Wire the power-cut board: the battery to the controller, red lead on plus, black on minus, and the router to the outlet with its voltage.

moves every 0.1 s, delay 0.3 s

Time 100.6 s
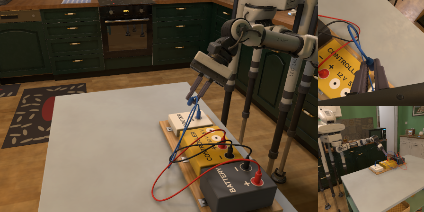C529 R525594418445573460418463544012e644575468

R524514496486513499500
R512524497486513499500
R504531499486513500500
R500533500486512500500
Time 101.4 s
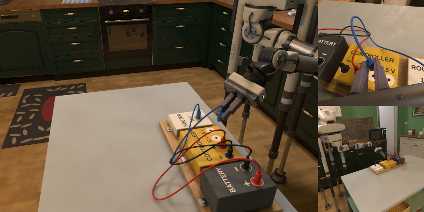C529 R542608416430556456442491581012e663595482

R499504500
hold
hold
R500502500
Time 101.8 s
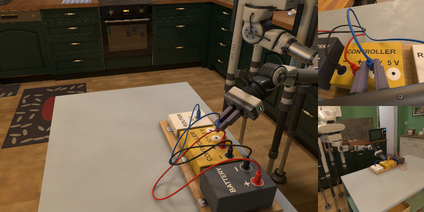C529 R542615416426552458450499587012e664599484

R500504500
R500507499499500500500
R500507499
R500507500
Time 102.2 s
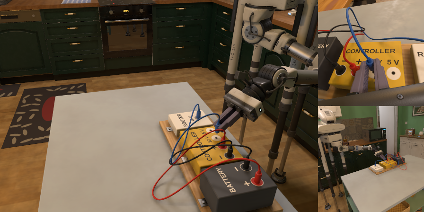C529 R542616416426552458450500587012e664599484

R500506500
R500504500
R501504500
R501508500501500498500
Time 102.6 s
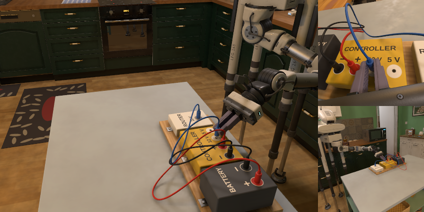C529 R542619416426552457450500587012e664601485

R501512500502500497500
R501514500503500496500
R501516500
R501516500503500496500
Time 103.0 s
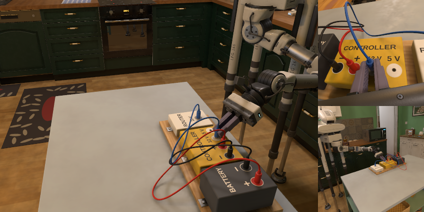C529 R542620416426552457450501587012e664602485

hold
R501507500502499498500
R501503500501499499500
R501500500
